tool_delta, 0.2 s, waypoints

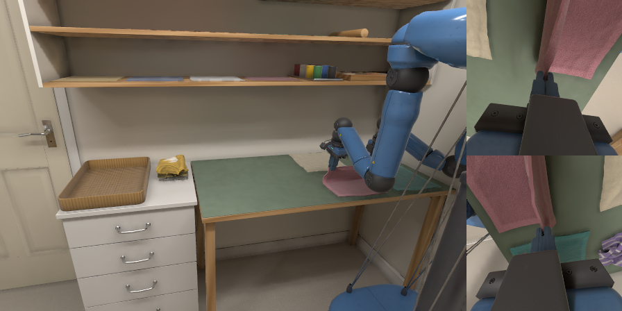R 714 516 1237, -3 99 13, -20 -13 97, 3. L 499 517 1198, -2 99 13, 20 14 -97, 6. Base. Camera 620, 1 36 93, 100 -2 0

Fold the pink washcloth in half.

R500481499495499500498 L500519500504499500501
